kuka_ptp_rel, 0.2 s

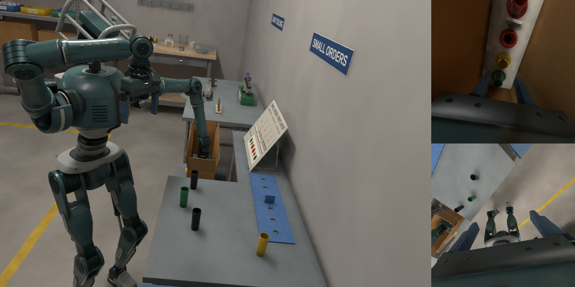R joints 142 28 -110 91 -45 97 -122, 401 -113 1301, 0 0 -100, 0 -100 0, 110. L joints 57 82 -122 90 -100 24 -37, 221 518 716, 1 0 -100, 80 60 1, 49. Torso joints 463. Base. Camera 1093 -754 1685, -48 76 -44, 81 58 12

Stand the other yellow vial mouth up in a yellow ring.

L: PTP_REL {A1 4.53, A2 10.27, A3 5.23, A4 9.79, A5 -2.19, A6 10.09, A7 -2.49}
